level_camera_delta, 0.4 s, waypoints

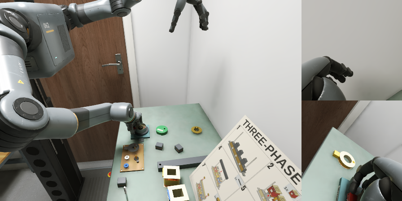R -111 530 649, 7 100 6, 20 -7 98, 3, tips 17 31 107, 25 58 109, 6 45 63, -14 43 56. L 130 65 632, 0 100 -1, -100 0 -8, 96, tips 17 13 122, 29 -106 123, 6 -107 125, -18 -107 121. Camera 550, -3 49 87, 100 6 0

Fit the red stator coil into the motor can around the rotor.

R500499500500500500501t500499500i500502500m500500500r500500500 L500500500
